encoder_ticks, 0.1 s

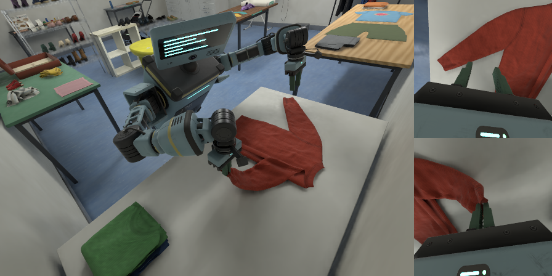R joints 138 42 -86 82 -82 104 -136, 590 -280 129, -1 0 -100, -5 -100 0, 4. L joints 144 46 -83 92 -83 103 -133, 570 273 194, 17 0 -99, 0 -100 0, 47. Torso joints 267. Base. Camera 863 -585 669, -55 49 -67, 73 67 -12
3617,2528,1069,2981,1114,3228,497,4,3691,2571,1104,3093,1102,3223,535,47,267,0,0,2048

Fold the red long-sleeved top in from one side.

3655,2501,1066,2985,1146,3247,483,4,3693,2571,1105,3092,1103,3225,535,47,265,0,0,2048
